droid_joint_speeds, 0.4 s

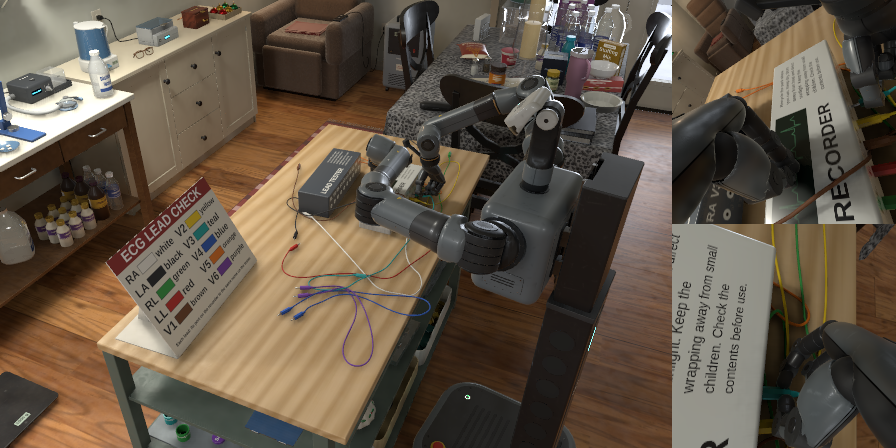R joints 100 88 -123 99 -77 68 -48, 482 -341 33, 13 46 -88, -34 -81 -48, 0, tips 15 34 108, 25 54 110, 6 45 63, -14 43 56. L joints 90 15 -81 76 78 -48 24, 576 -231 100, -1 0 -100, -50 87 1, 0, tips 15 -42 123, 24 -50 124, 6 -51 124, -13 -51 121. Torso joints 571. Base. Camera -229 1270 1129, 45 -69 -57, -84 -55 0

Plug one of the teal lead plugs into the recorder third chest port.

[-0.01, -0.03, 0.01, -0.03, 0.02, 0.01, -0.02, 1.00, 0.000, 0.000, 0.000, 0.000, 0.000, 0.000, 0.000, 0.000, 0.000, 0.000, 0.000, 0.000, -0.01, 0.00, 0.00, 0.00, 0.00, 0.00, 0.00, 1.00, 0.002, -0.015, -0.007, -0.003, 0.007, -0.003, 0.000, 0.005, -0.003, 0.000, 0.000, 0.000, 0.000, 0.000, 0.000, 0.000]
